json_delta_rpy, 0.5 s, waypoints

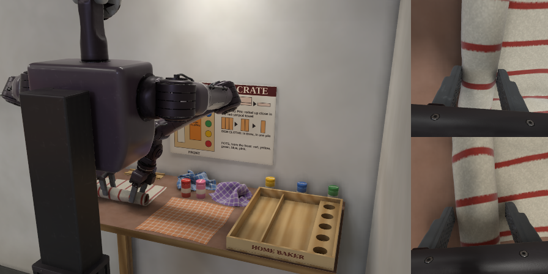R 373 95 31, 0 34 -94, 100 -1 0, 63. L 371 219 40, 17 -1 -99, 99 -1 17, 43. Base. Camera -828 -661 672, 89 35 -28, 37 -93 0

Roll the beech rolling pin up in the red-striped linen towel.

{"right": {"position": {"x": 7.6, "y": -0.1, "z": 0.1}, "rotation": {"roll": 0.3, "pitch": 0.2, "yaw": 0.1}}, "left": {"position": {"x": 6.3, "y": 1.7, "z": -6.7}, "rotation": {"roll": 0.2, "pitch": 20.5, "yaw": 0.0}, "grip": 0.35}, "base": {"forward": -0.1, "left": -0.6, "turn_left": 0.0}}
